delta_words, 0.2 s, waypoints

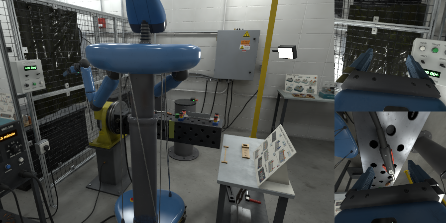R -220 538 1853, 31 94 13, -8 -11 99, 94. L -784 234 1651, -75 42 50, -56 0 -83, 94. Base. Camera 791, 0 31 95, 100 -1 0

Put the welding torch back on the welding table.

done
